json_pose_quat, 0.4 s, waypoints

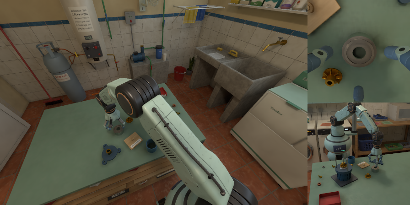R 548 269 909, -1 -1 -100, 66 75 -1, 85, tips 0 -51 147, 44 25 146, -44 25 147. Base. Camera 45 182 1573, 66 -25 -71, -35 -94 0
{"arm": {"position": [0.548, 0.269, 0.909], "rotation": [0.003, -0.353, -0.936, 0.004], "gripper": 0.085, "thumb": [0.000, -0.051, 0.147], "index": [0.044, 0.025, 0.146], "middle": [-0.044, 0.025, 0.147]}, "base": [0.000, 0.000, 0.000]}

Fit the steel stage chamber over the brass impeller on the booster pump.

{"arm": {"position": [0.549, 0.270, 0.851], "rotation": [0.001, -0.352, -0.936, 0.001], "index": [0.044, 0.025, 0.147]}}
